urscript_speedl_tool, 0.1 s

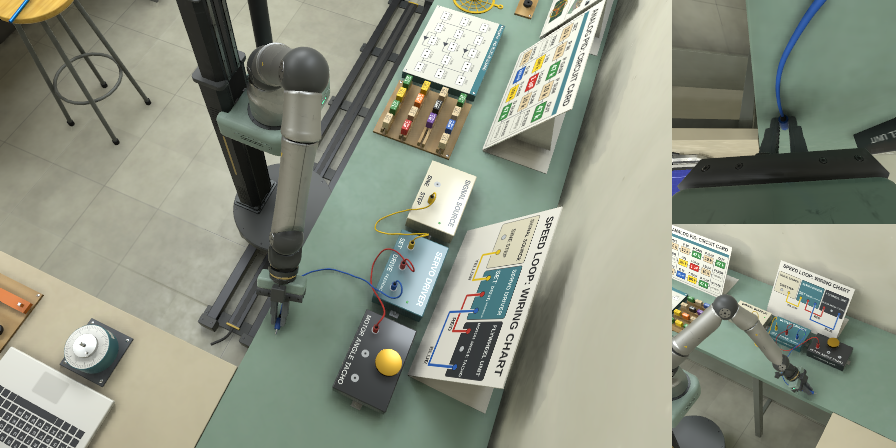R -139 1181 327, -13 77 -63, 98 0 -19, 13. Camera 1198, 0 90 45, 100 0 0

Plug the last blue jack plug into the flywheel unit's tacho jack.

speedl(in_tool([-0.023, 0.000, -0.026, -0.02, 0.09, 0.13]), a=5)
rq_move(255)
